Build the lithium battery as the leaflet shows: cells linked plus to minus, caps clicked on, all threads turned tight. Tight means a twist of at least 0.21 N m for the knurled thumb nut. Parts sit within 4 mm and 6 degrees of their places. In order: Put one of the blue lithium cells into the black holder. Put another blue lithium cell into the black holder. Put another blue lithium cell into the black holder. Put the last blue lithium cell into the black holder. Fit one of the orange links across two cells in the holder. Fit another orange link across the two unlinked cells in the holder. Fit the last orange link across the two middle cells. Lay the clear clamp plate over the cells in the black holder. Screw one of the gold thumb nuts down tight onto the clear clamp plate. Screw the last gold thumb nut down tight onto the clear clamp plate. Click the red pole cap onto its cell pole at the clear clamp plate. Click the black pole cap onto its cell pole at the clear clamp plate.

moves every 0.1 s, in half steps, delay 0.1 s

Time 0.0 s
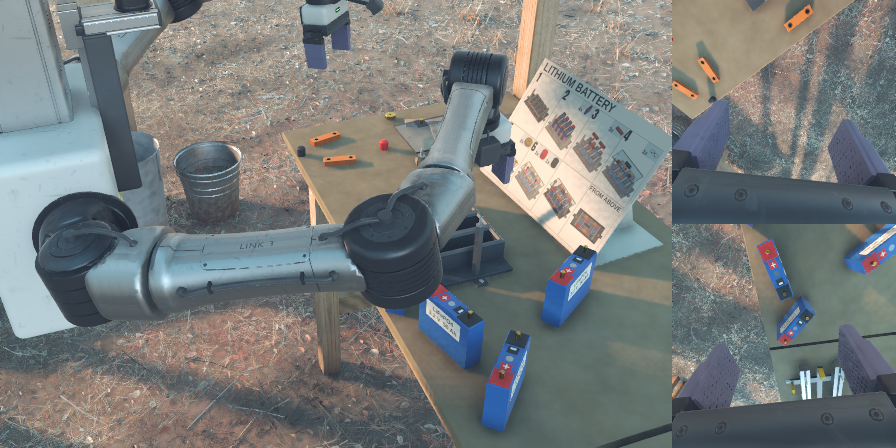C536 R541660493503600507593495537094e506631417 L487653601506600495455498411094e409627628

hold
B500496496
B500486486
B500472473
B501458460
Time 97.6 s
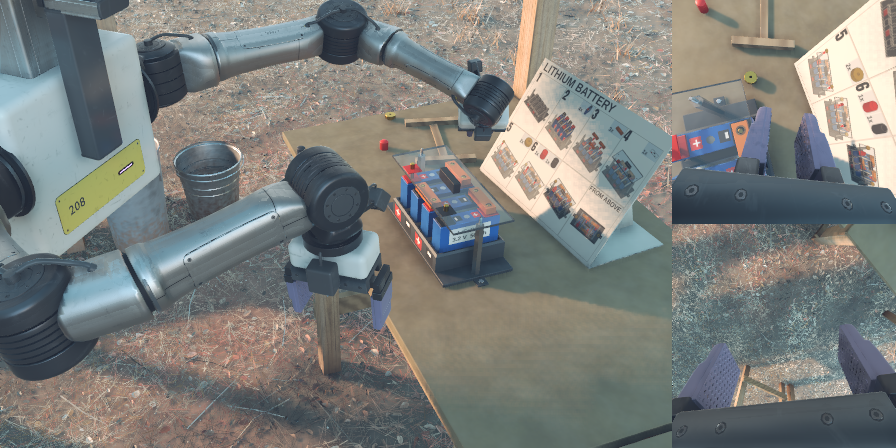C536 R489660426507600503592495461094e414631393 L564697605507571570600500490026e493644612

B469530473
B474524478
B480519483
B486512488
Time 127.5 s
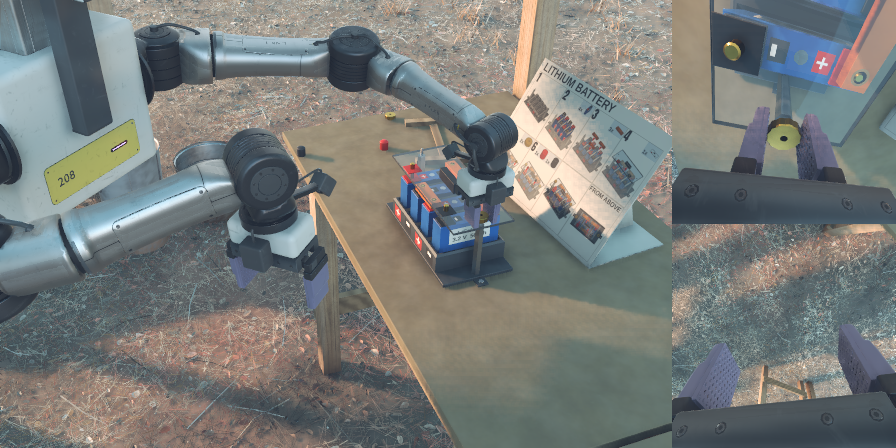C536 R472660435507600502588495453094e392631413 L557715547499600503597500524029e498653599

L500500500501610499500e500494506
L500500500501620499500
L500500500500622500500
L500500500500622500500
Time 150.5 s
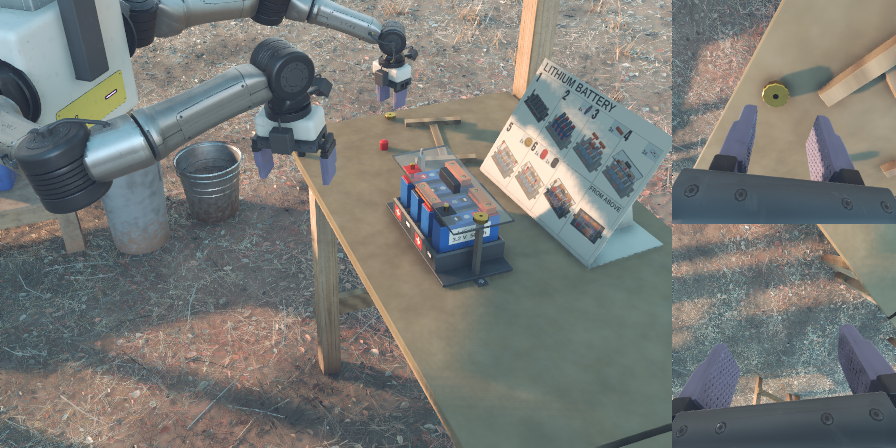C536 R475660504507600504595495469094e400631467 L525736714500600500569500428049e449660709

hold
L500500500
hold
hold
hold
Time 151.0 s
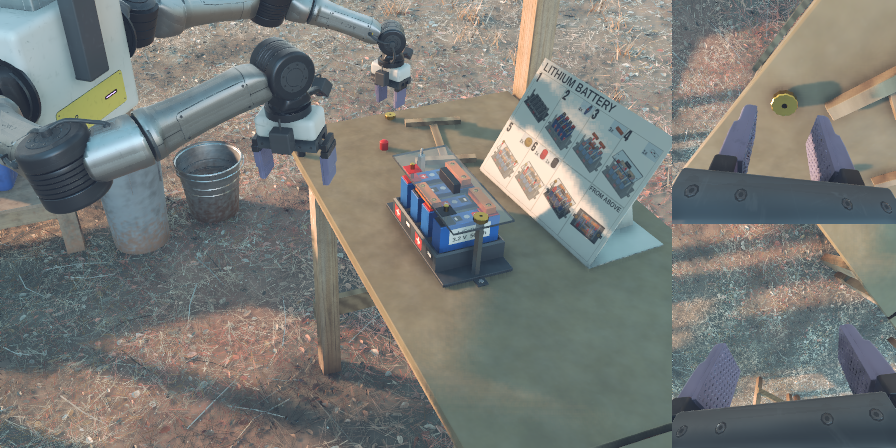C536 R475660504507600504595495469094e400631467 L525737716500600500574500433049e449661708

L501514499
L501530499
L499540499499500499500
L499542499
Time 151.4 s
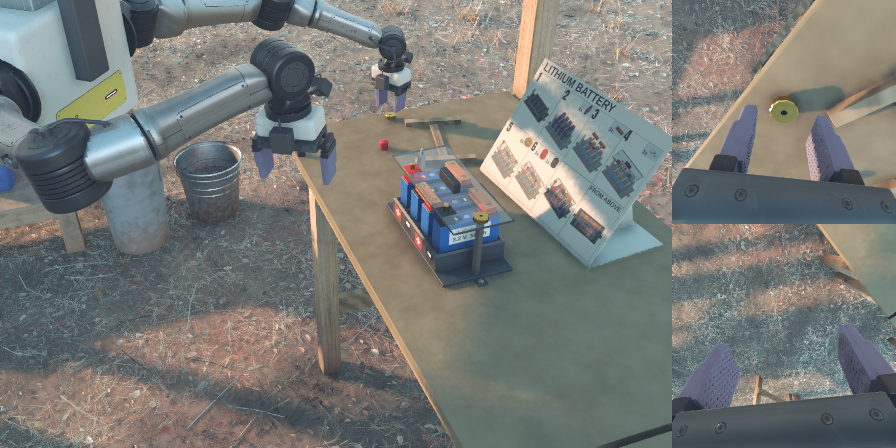C536 R475660504507600503595495469094e400631467 L525742716500600500574500433049e450664706

L500536500
L501528499
L500516500
hold
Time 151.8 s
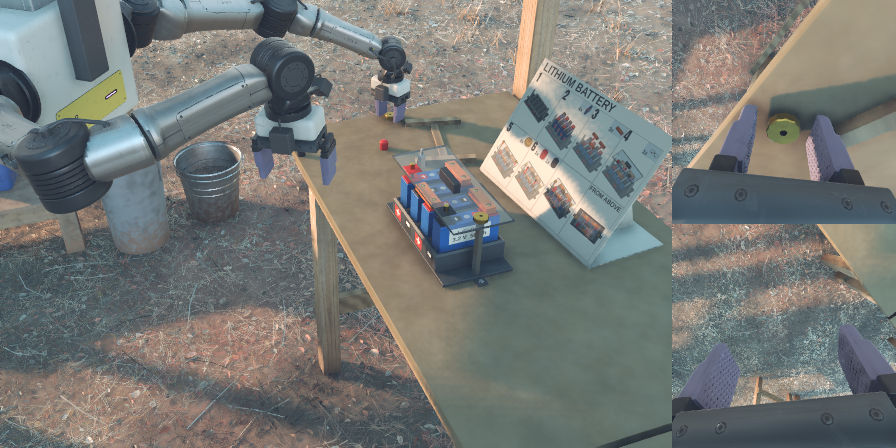C536 R475659504507600503595495469094e400631467 L525748716500600500574500433049e452667704

hold
L501498501500500500460
L501500499500500500460
L501500499500500500460
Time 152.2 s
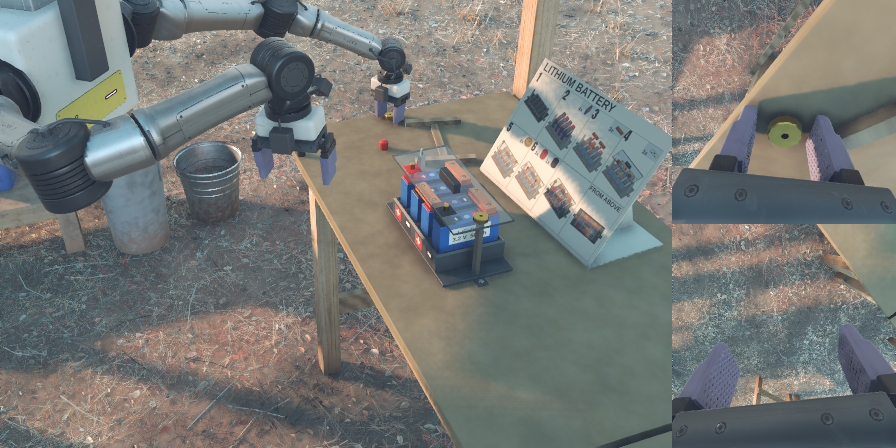C536 R475660504507600504595495469094e400631467 L525748716500600500574500433049e452667704

hold
hold
L500500500500500500460
hold
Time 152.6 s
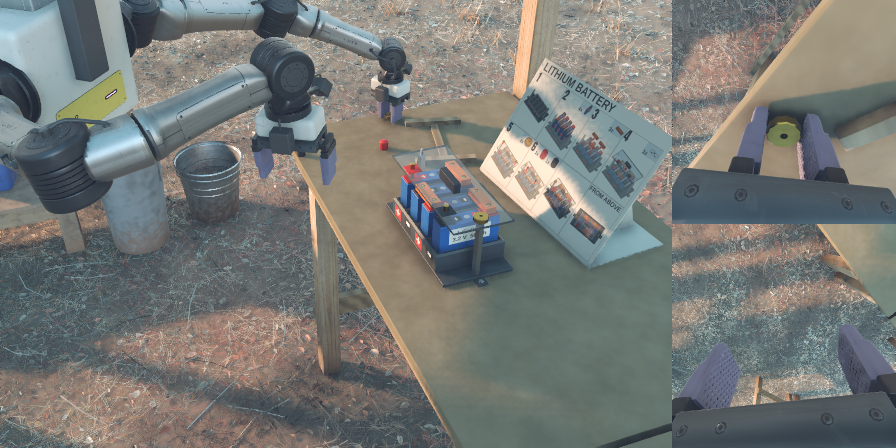C536 R475660504507600504595495469094e400631467 L525748716500600500574500433029e452668703

hold
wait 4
L500480494
L502460485500498500500
L505450458500494500500
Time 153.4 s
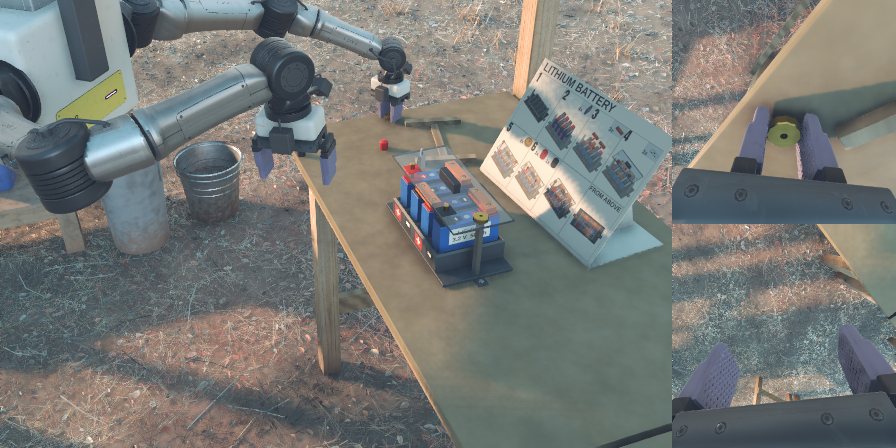C536 R475660504507600503595495469094e400631467 L525747715500600500574500433029e451667704

L510450427500488500500
L511454401500486500500e508466500
L512458390499484501500
L513458386499484501500
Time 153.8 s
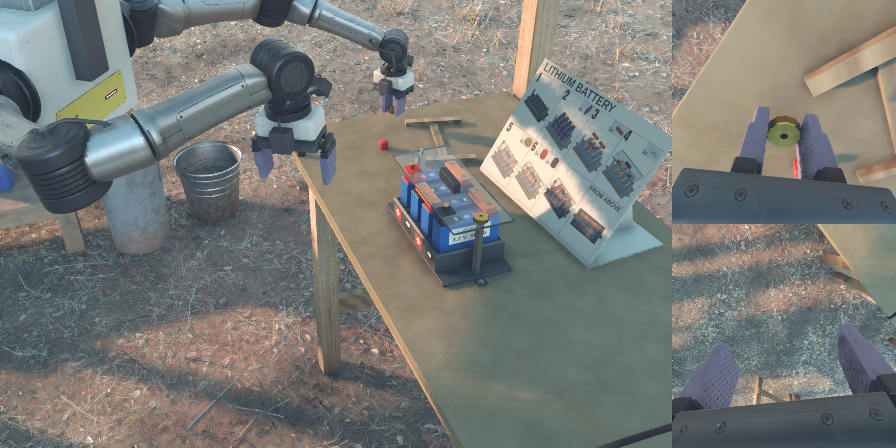C536 R475660504507600504595495469094e400631467 L526736702501600500579500439029e451659707

L513458386500484500500
L513458386500484500500
L513458386500482500500
L513458386499482501500
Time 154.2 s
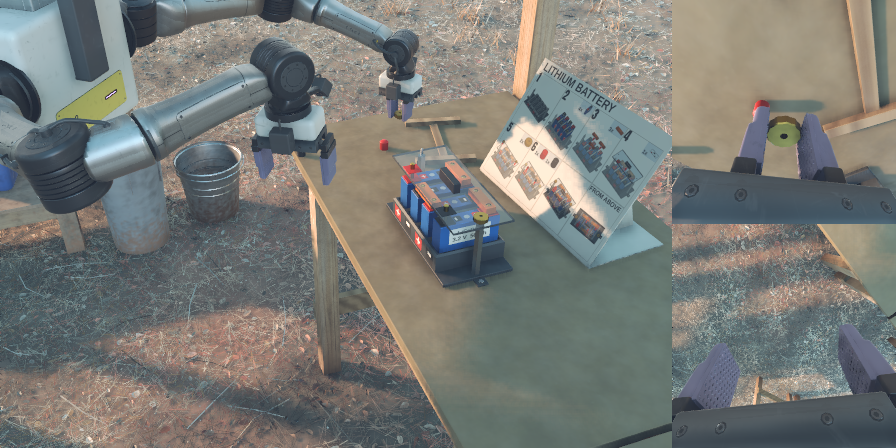C536 R475660504507600503595495469094e400631467 L529727678500600500586500449029e455656702

L513456386499484501500
L512458387500484500500
L512458387500484500500e536480441
L513458389500484500500
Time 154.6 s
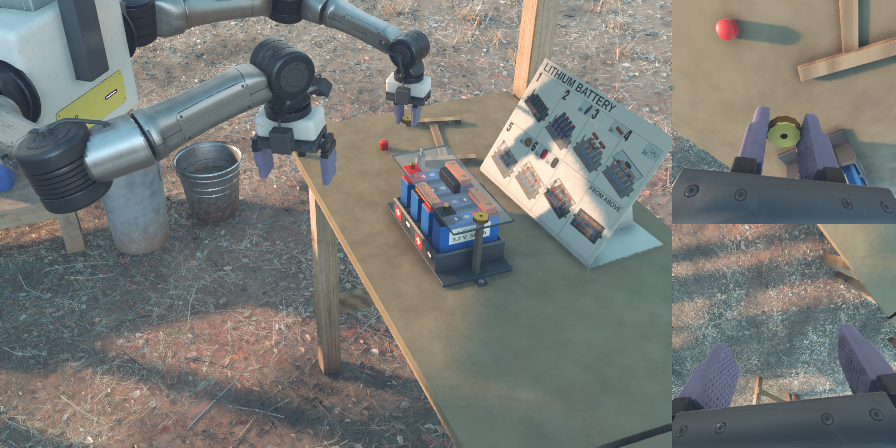C536 R475660504507600503595495469094e400631467 L532718653500600500592500460029e462653692

L515456387500484500500
L513458386500484500500
L510462391500484500500
L509470408499486499500
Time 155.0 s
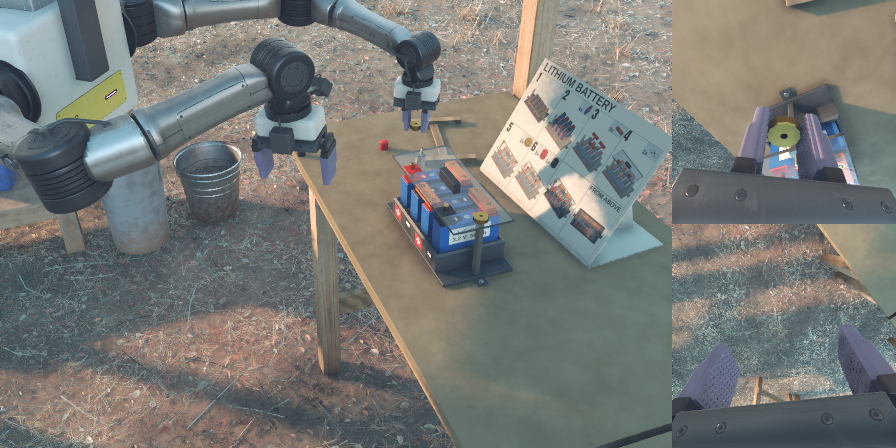C536 R475660504507600503595495469094e400631467 L534709630500600501596500471029e469650677

L508484431499490499500
L505506461499494501500
L502522485
L501520499
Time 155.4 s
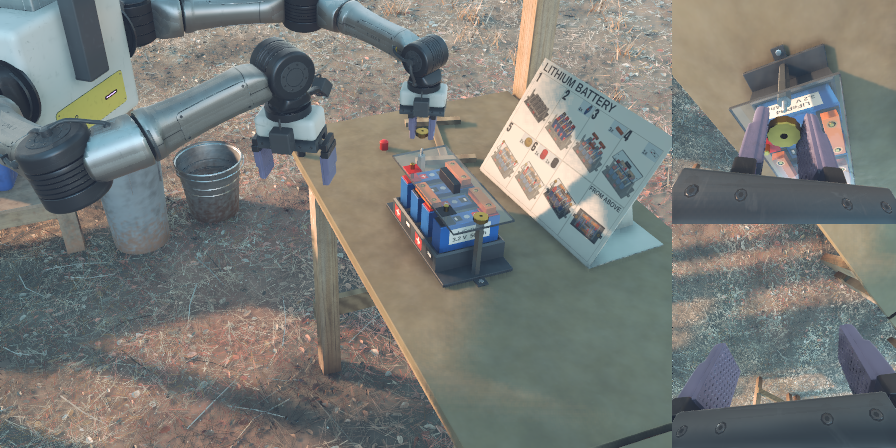C536 R475659504507600503595495469094e400631467 L536706614500600500598500479029e473649665

L500508500
hold
hold
L500508500501500499500
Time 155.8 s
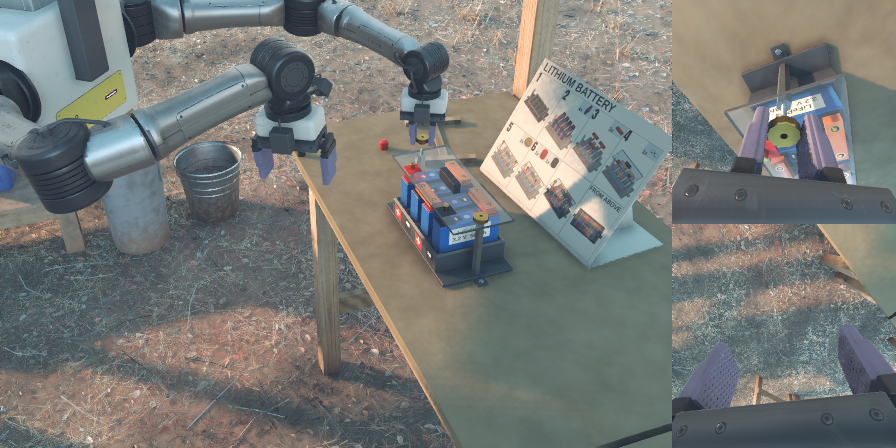C536 R475660504507600504595495469094e400631467 L536709614500600500598500479029e473650665

L500518500
L500520500
L500518500
L501516499
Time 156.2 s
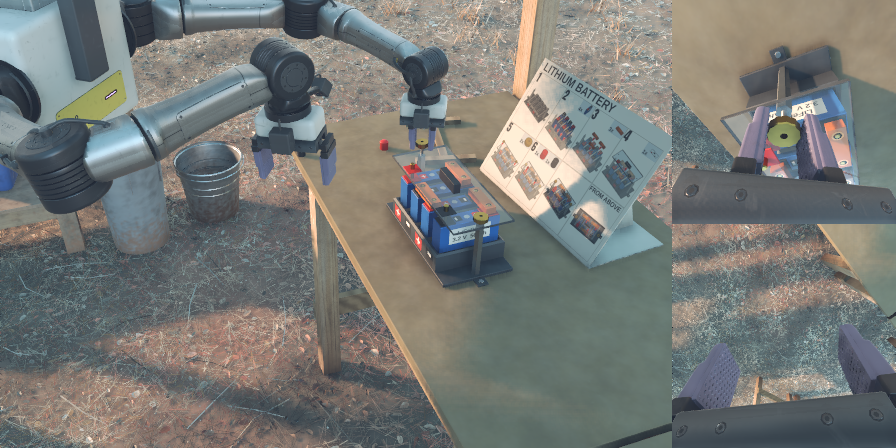C536 R475660504507600504595495469094e400631467 L536712614500600500598500479029e473652664

L500516500
hold
hold
L500502500500530500500
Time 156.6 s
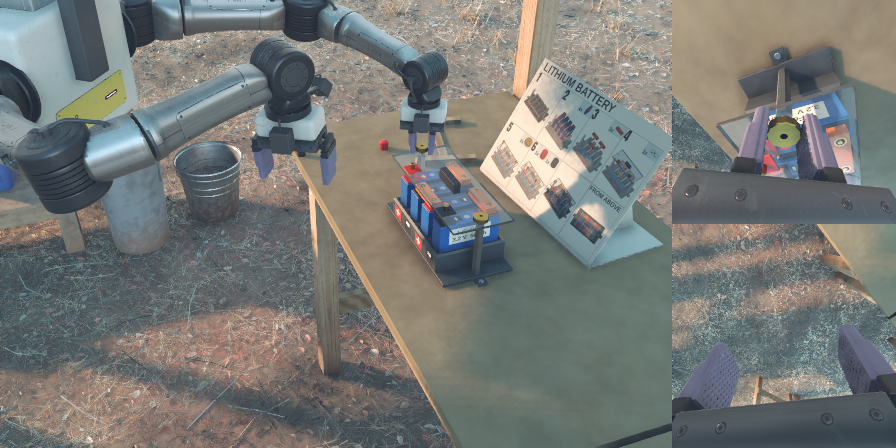C536 R475660504507600504595495469094e400631467 L536714614500600500598500479029e473653664

L500502500500564500500
L500502500501592499500
L500502500501608499500
L500502500500614500500
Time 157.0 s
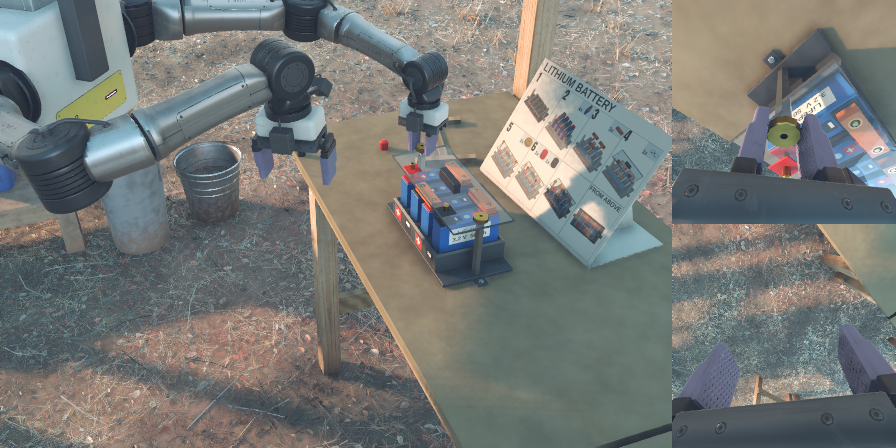C536 R475660504507600504595495469094e400631467 L536714613501600500568500427029e473653664

L500502500500616500500
L500502500500618500500
L500504500500616500500e499498501
L500504500501616499500
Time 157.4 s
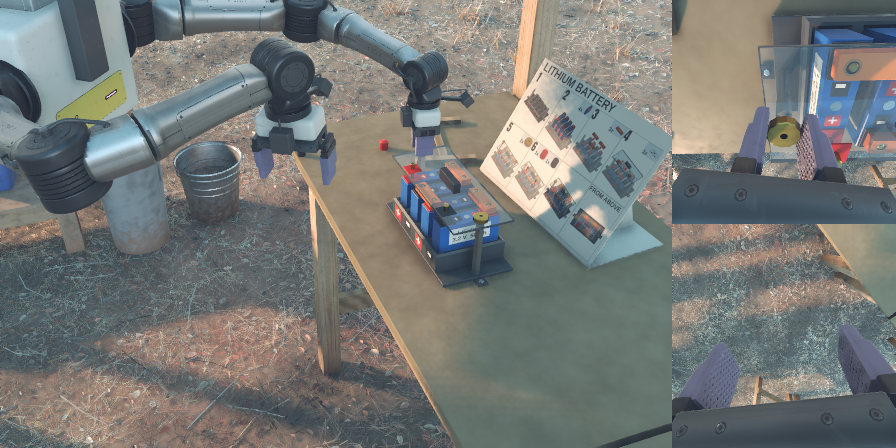C536 R475660504507600504595495469094e400631467 L536714613500600500501500400029e473654664

L500504500501618499500
L500504500500618500500
L500504500500618500500
L500504500500616500500
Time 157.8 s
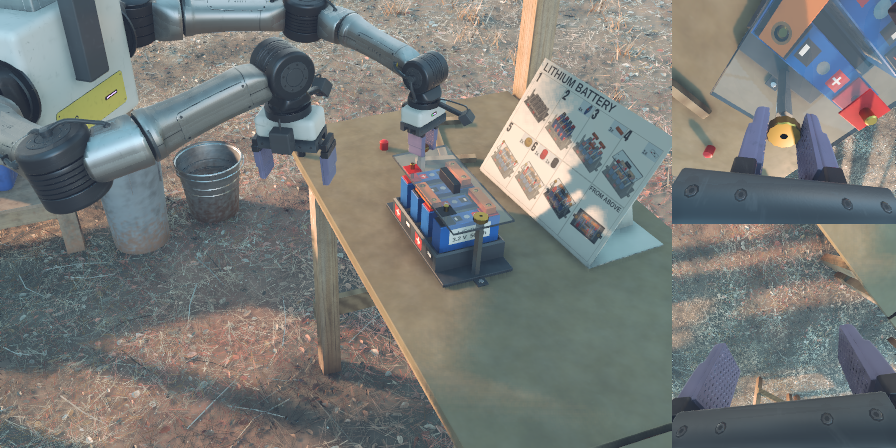C536 R475660504507600504595495469094e400631467 L536714613500600499418500443029e473654664

L500504500500616500500
L500504500501618499500
L501504501501616499500
L501504501500618500500
